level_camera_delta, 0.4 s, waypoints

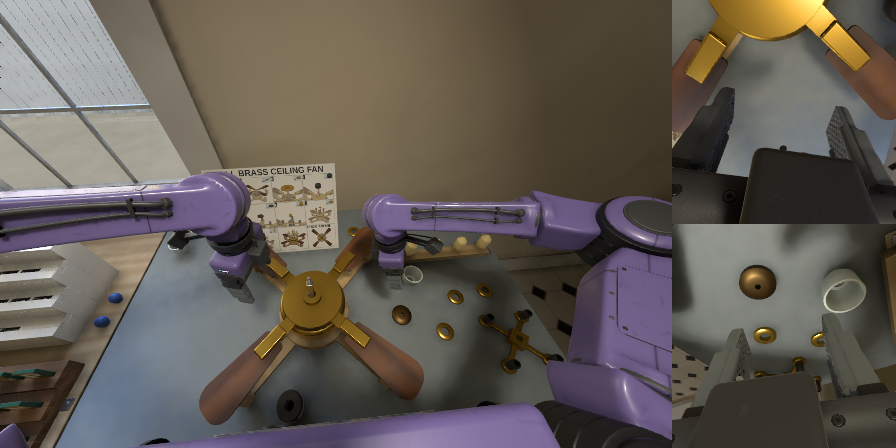R 154 508 288, 28 96 -6, 22 0 98, 61. L -166 416 225, -1 100 0, -17 0 -99, 79. Base. Camera 675, 0 75 67, 100 0 0

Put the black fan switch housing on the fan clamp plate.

R626525523504521511500 L551514482500500499500 B500500500
